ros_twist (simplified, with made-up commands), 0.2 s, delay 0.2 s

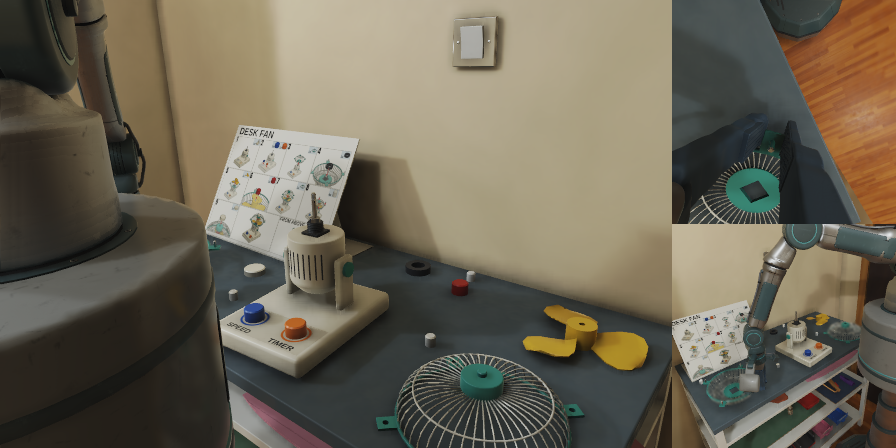R 232 541 37, 1 -1 -100, -85 53 -1, 20. Base. Camera 12 -460 464, 54 77 -33, 81 -59 -4

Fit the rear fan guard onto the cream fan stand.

twist: {linear: {x: 0.023, y: -0.071, z: 0.160}, angular: {x: 0.00, y: 0.00, z: 0.00}}
gripper: {position: 0.000}
cmd_vel: {linear: {x: 0.000, y: 0.000}, angular: {z: 0.00}}
